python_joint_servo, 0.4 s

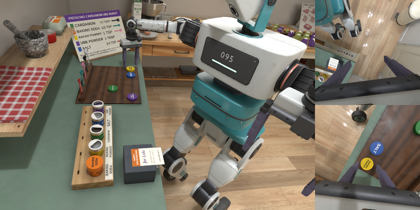R joints 109 137 -106 93 -104 89 -122, 59 -680 54, 0 1 -100, 98 -18 0, 67. L joints 117 66 -84 116 -65 112 -125, 348 301 331, 0 0 -100, 0 100 0, 128. Torso joints 292. Base. Camera 757 314 684, -56 -56 -62, -76 64 11
right.servo_j([1.907, 2.397, -1.843, 1.623, -1.810, 1.546, -2.132])
right.gripper.move(0.067)
left.servo_j([2.043, 1.154, -1.464, 2.022, -1.139, 1.958, -2.176])
left.gripper.move(0.128)
torso.move(0.292)
base.move(0.000, 0.000, 0.000)

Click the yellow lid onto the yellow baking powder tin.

right.servo_j([1.919, 2.399, -1.895, 1.607, -1.821, 1.500, -2.136])
